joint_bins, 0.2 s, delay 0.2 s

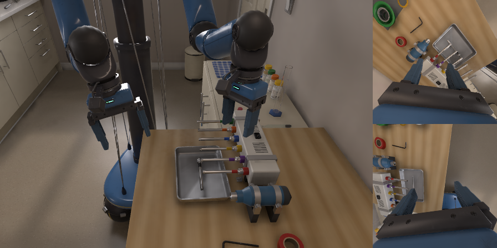R joints -13 34 87 9 -108 -166, 631 -59 1115, 17 19 -97, 6 -98 -18, 94. L joints 0 43 75 1 -113 116, 672 213 1137, 8 -2 -100, -90 -43 -7, 58. Torso joints 820. Camera 1108 -27 1520, -76 19 -62, 23 97 1

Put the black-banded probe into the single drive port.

128 128 128 128 128 128 255 125 121 128 126 129 81 97 128
